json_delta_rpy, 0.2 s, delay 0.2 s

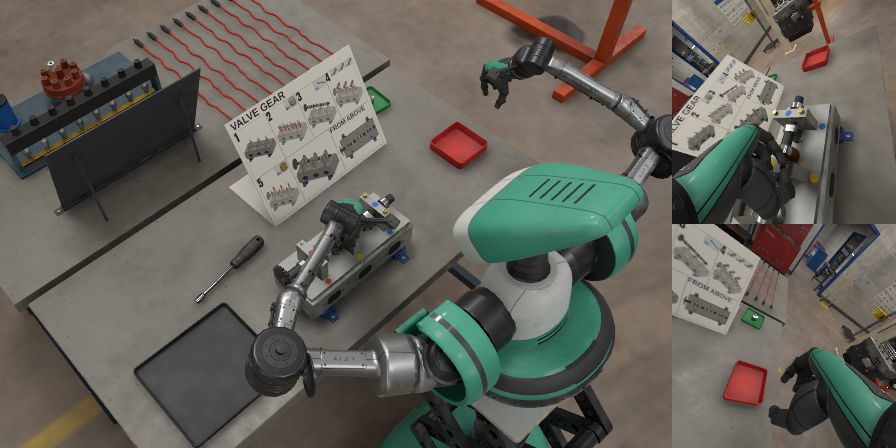R 472 -400 251, -1 0 -100, 97 -26 -1, 22, tips 15 21 124, 16 72 125, 6 44 74, -10 40 66, -21 39 60. L 431 92 156, -1 0 -100, -70 71 1, 0, tips 18 -35 106, 19 -56 108, 6 -44 64, -10 -41 57, -21 -40 52. Base. Camera -257 697 1404, 47 -38 -80, -65 -76 -2

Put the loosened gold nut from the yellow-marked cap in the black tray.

{"left": {"position": {"x": -0.9, "y": 0.7, "z": -0.2}, "rotation": {"roll": 0.2, "pitch": 0.0, "yaw": 18.5}, "ring": {"ring_x": 0.4, "ring_y": -1.5, "ring_z": -1.1}}}
